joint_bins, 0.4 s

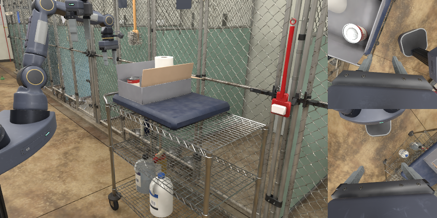R joints -46 32 8 55 -17 109 50, 374 51 1314, 0 0 -100, 0 100 0, 110. L joints 44 7 1 81 -11 78 -69, 327 541 1145, 5 -4 -100, -44 -90 1, 59. Torso joints 573. Camera 758 -886 1371, -9 94 -33, 100 9 0

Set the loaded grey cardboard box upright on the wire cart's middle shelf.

128 128 128 128 128 128 128 255 123 159 134 118 127 110 112 118 128
